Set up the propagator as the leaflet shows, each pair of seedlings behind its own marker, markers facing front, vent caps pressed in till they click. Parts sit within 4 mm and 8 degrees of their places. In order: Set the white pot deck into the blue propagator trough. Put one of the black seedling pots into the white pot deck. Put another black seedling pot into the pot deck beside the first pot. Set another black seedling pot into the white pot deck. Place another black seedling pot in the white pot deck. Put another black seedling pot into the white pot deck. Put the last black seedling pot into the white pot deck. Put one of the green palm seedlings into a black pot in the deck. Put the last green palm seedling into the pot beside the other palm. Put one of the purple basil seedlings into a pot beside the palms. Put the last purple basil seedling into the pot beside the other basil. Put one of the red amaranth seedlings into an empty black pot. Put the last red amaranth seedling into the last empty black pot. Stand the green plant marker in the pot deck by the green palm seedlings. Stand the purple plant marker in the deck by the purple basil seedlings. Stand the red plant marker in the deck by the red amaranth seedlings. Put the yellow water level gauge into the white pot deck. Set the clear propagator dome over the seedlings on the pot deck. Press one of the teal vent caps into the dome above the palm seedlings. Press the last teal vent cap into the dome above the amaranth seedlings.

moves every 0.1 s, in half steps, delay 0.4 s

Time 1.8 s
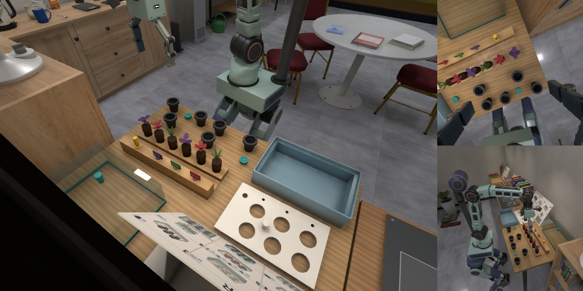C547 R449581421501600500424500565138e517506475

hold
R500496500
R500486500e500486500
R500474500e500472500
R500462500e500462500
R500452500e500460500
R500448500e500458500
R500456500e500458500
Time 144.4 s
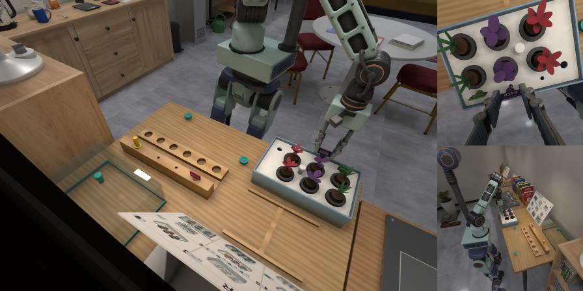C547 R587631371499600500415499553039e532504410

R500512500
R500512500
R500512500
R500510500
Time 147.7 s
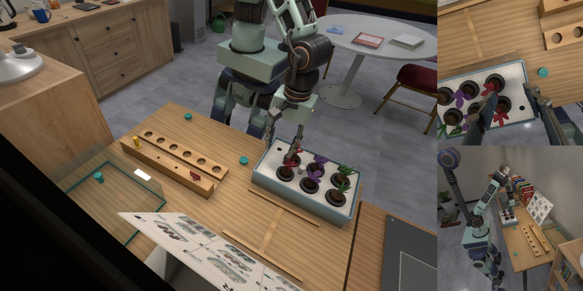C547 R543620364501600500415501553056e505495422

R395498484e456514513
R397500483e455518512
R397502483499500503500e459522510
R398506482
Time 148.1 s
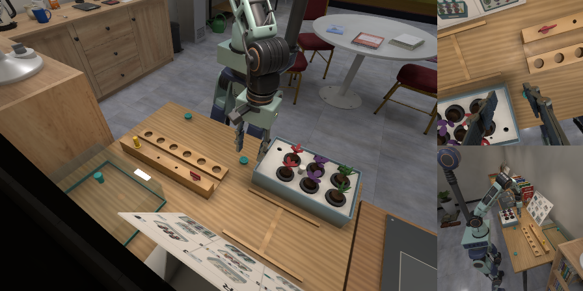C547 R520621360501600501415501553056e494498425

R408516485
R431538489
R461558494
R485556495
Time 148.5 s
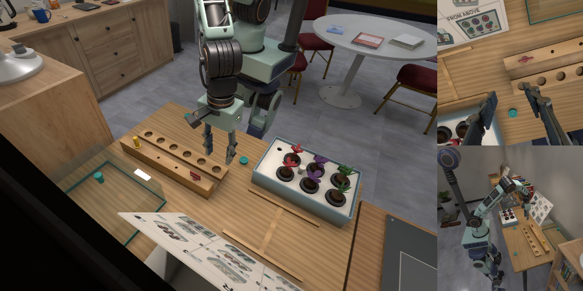C547 R497620356501600501415500553056e484502428

R499538498
R502518499
hold
hold
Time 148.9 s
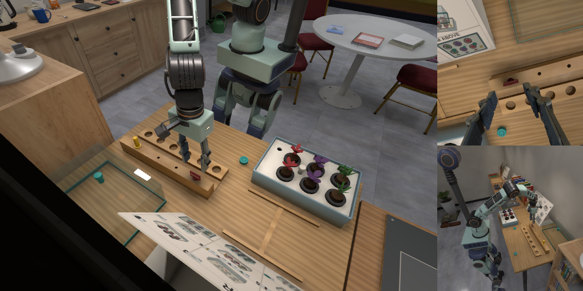C547 R482628354501600501415500553056e477509426

hold
R498518501
R498534501
R500538500
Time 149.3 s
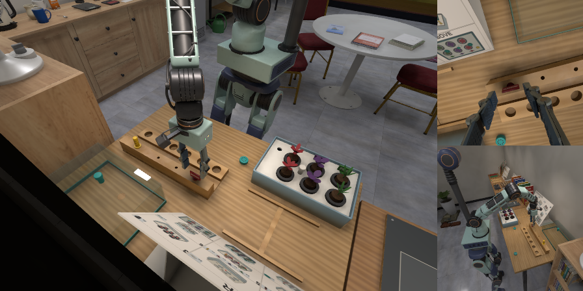C547 R482633353500600500415500553056e477512424

R502528499500498500500
R500518500e491514496
R500510500
hold
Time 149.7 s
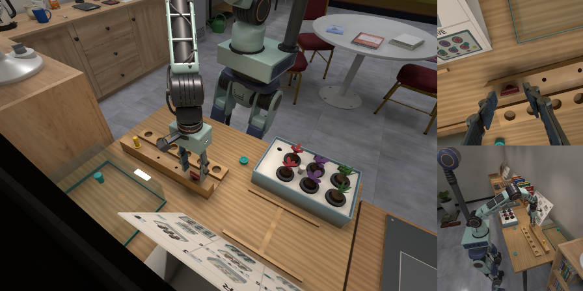C547 R481638353500600501415500553056e476514423

hold
R500500500500500500477
hold
hold
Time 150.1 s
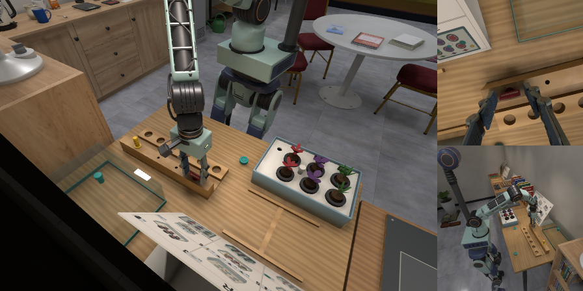C547 R481642353500600501415500552056e475517422

hold
hold
hold
R500500500500500500493
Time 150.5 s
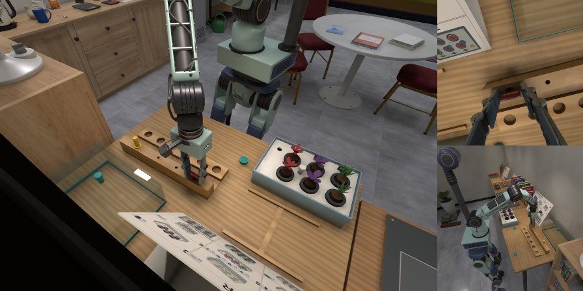C547 R481642353500600501415500552040e475517422

R500500500500500500504
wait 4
R500474500
R500446500
R501418502
R501406502
R513406506
R530416510e519454530
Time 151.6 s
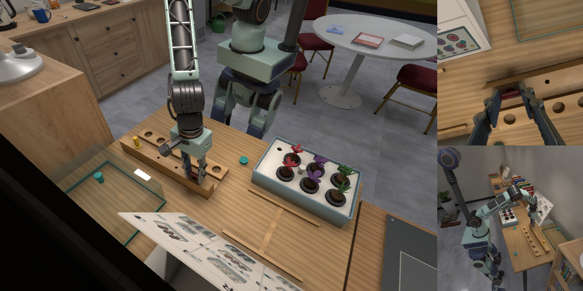C547 R481640353500600500415500552039e475515422

R560446519e526460522
R585478526e534464512
R598494530e538468504
R601498533
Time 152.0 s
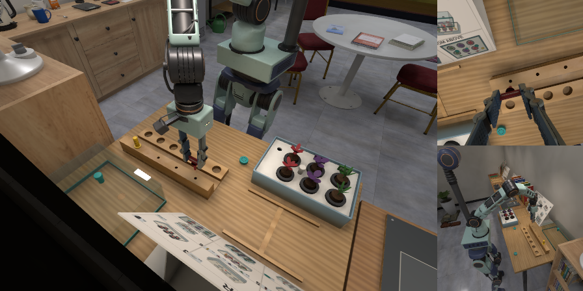C547 R482621354500600500415500552039e479505429

R601500533
R601502533
R601500533
R601500533
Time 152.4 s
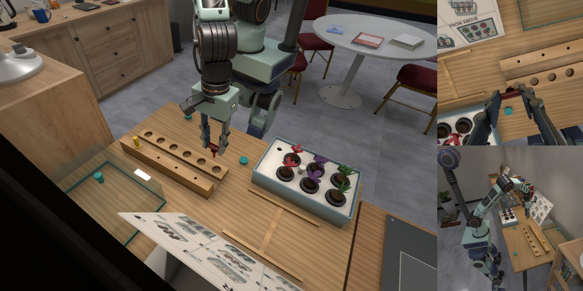C547 R499613359499600500415499552039e486496432

R601500533500502500500e541488493
R600500531
R601500533
R601500533
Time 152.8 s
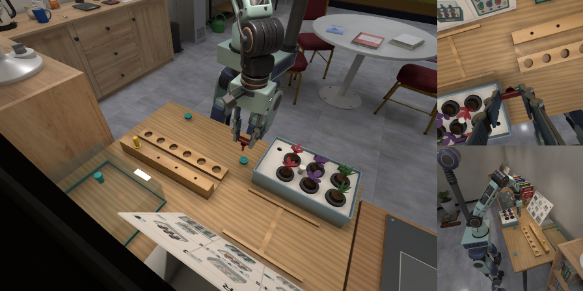C547 R521613367499600500415499552039e496490432

R601500533
R600502531501500497500
R590518530
R573538525
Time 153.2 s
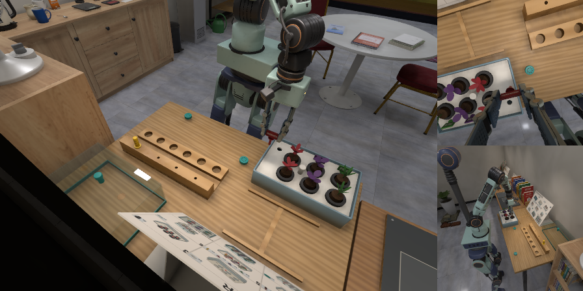C547 R543613374499600500415499553039e506488431

R544560513e526532460
R518572505e516538454
R504562502
R500538500
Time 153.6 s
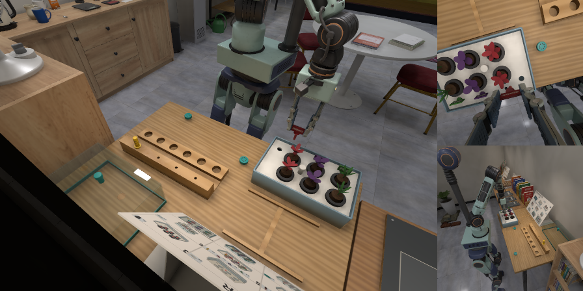C547 R564615381499600500415499553039e518487427

R500518500
hold
hold
hold
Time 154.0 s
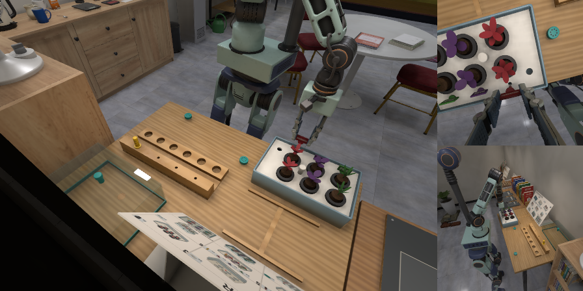C547 R570629383499600501415499553039e523494419

R500502500
R498506501
R498510501501500497500
R500510500
R500510500
